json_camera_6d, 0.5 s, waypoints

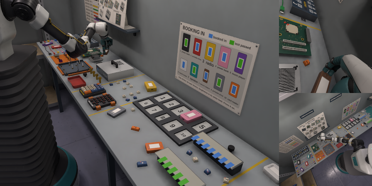R -256 -324 1713, 2 86 51, 10 -50 86, 65, tips 15 5 125, 23 86 125, 6 86 125, -10 40 59, -21 40 54. Base. Camera 634, 1 -87 -49
{"arm": {"position": [-0.256, -0.324, 1.713], "rotation": [-0.995, -0.036, 0.097, 0.102, -0.505, 0.857], "gripper": 0.065, "thumb": [0.015, 0.005, 0.125], "index": [0.023, 0.086, 0.125], "middle": [0.006, 0.086, 0.125], "ring": [-0.010, 0.040, 0.059], "little": [-0.021, 0.040, 0.054]}, "base": [0.000, 0.000, 0.000]}

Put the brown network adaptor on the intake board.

{"arm": {"position": [-0.265, -0.327, 1.614], "rotation": [-0.995, -0.055, 0.087, 0.103, -0.486, 0.868], "gripper": 0.051, "thumb": [0.019, 0.053, 0.113], "index": [0.022, 0.060, 0.121], "middle": [0.005, 0.063, 0.120], "ring": [-0.010, 0.041, 0.057], "little": [-0.021, 0.041, 0.051]}, "base": [0.000, 0.000, 0.000]}
